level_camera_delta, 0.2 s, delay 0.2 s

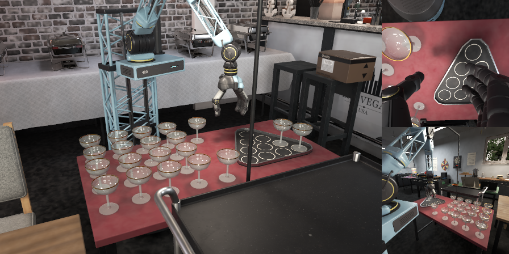R 181 519 1436, 1 100 -1, 95 -1 32, 102, tips 0 -63 176, 30 54 179, 0 63 178, -30 55 179. Base. Camera 689, 0 39 92, 100 1 0

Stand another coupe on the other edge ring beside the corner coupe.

R397500512500519501501t500499500i500500500m500501500r500501500
